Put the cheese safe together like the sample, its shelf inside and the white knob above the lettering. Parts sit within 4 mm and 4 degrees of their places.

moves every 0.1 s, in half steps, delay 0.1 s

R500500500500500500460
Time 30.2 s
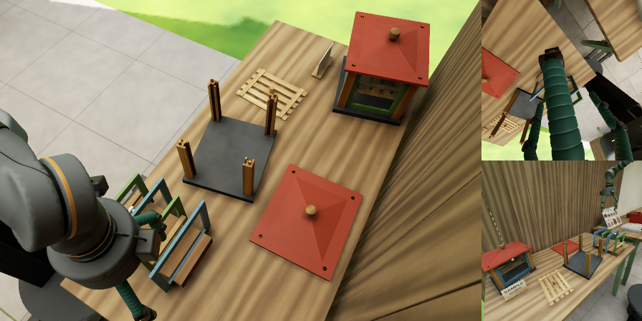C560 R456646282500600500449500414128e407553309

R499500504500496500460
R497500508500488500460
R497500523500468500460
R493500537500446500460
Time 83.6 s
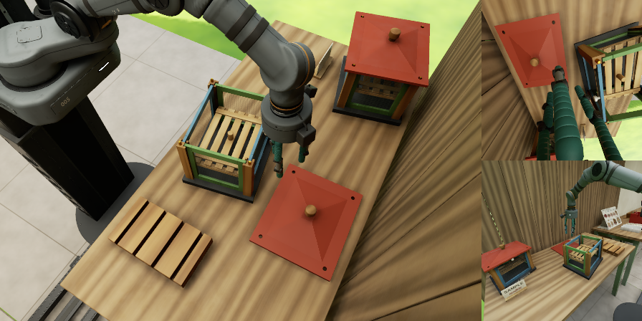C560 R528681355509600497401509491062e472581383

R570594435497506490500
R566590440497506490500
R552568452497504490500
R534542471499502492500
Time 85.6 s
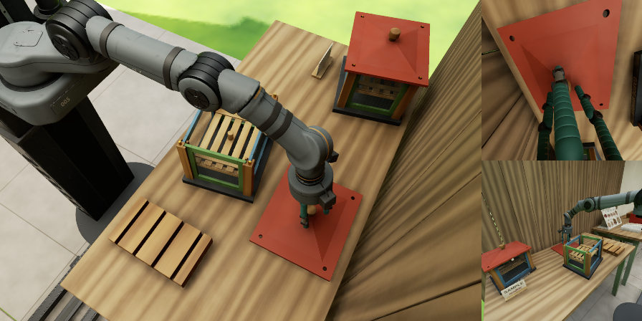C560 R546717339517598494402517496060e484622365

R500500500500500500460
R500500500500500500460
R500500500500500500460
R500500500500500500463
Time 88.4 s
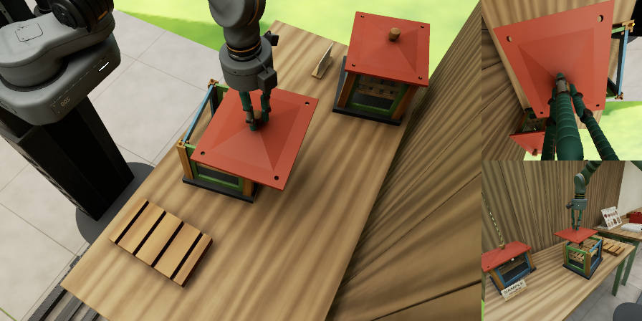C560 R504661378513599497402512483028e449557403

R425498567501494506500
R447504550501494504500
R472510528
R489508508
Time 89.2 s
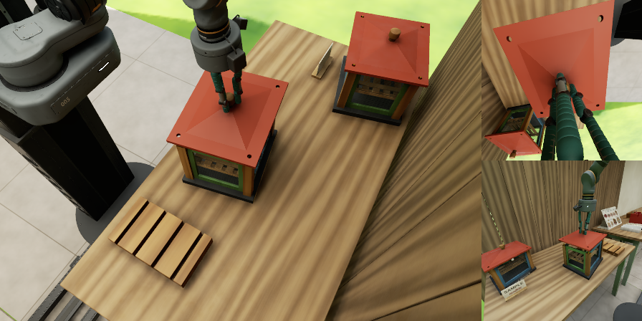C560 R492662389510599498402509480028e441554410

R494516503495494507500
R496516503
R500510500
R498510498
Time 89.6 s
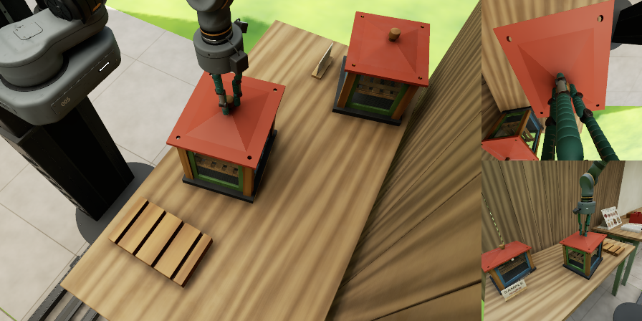C560 R492665389507600496403506477028e443556411

R498512498
R500512500
R500512500
R500510500
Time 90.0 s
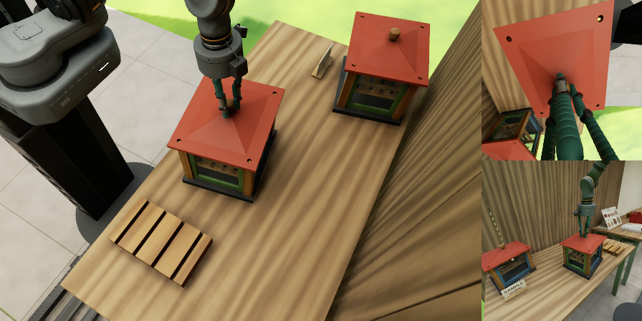C560 R492668389507600496403506477028e444557410

R498508500
R500504500
hold
hold
R500504500500500500535
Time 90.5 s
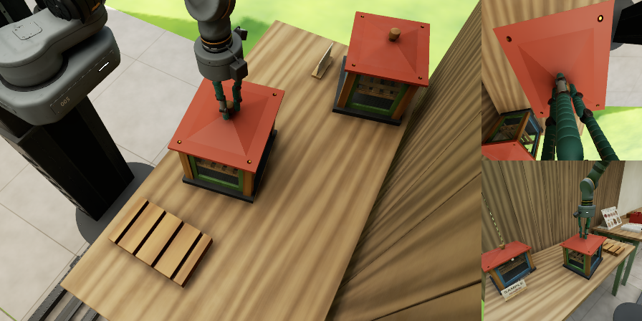C560 R492670389507600496403506477028e445558410

hold
hold
hold
hold
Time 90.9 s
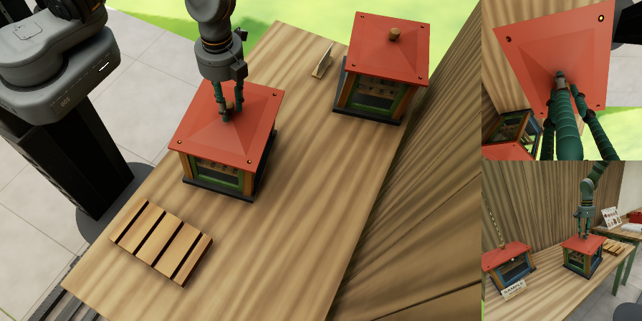C560 R492670389507600496403506477047e445558410

hold
hold
hold
R500490500
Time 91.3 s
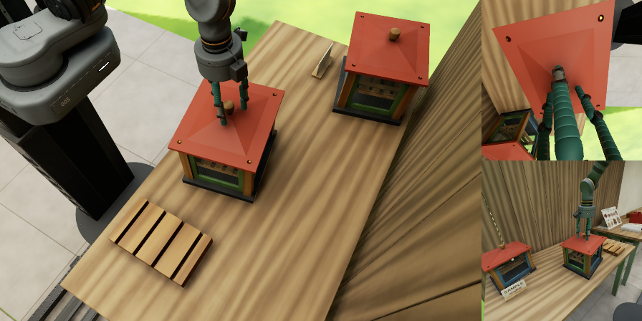C560 R492670389507600496403506477064e445558410

R500472500
R500450500
R500428500
R500422500
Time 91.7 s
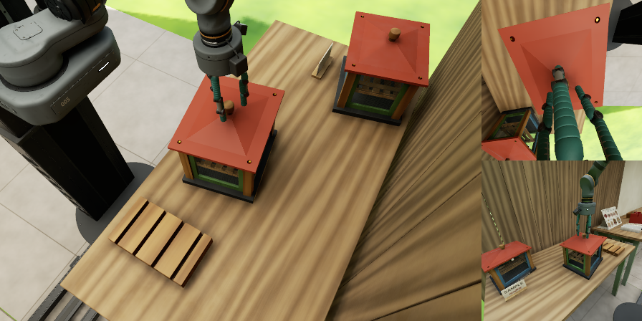C560 R492662389507600496403506477064e441554411

R500428500
R500444502
R500462502
R500480500
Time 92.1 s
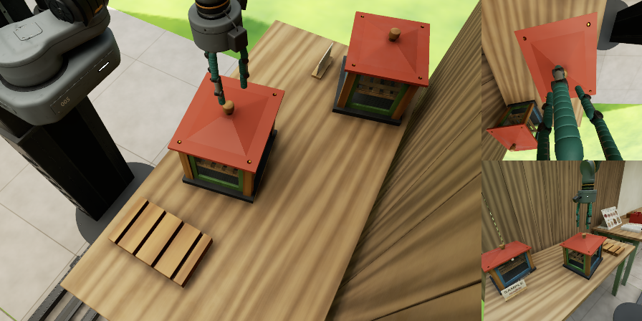C560 R492648389507600496403506477064e436550413

hold
hold
R500500500
hold
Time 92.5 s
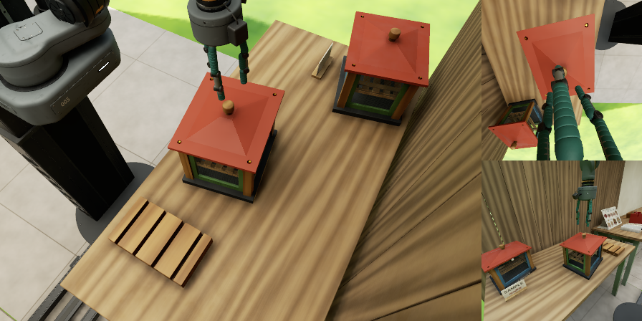C560 R492647389507600496403506477064e436550413

hold
hold
hold
hold
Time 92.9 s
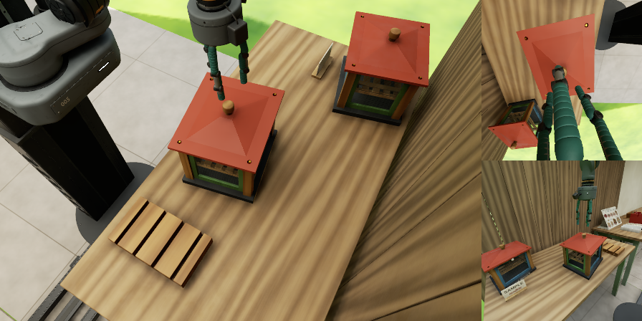C560 R492646389507600496403506477064e436550413

hold
hold
hold
hold
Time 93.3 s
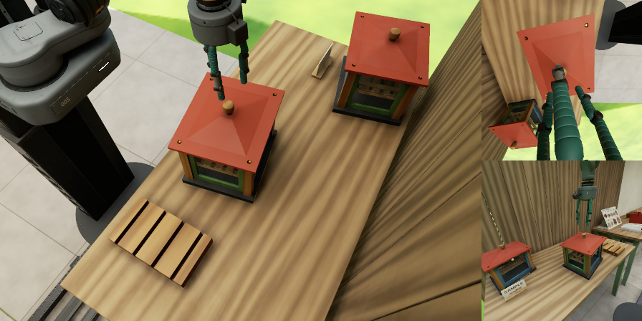C560 R492646389507600496403506477064e436550413

done
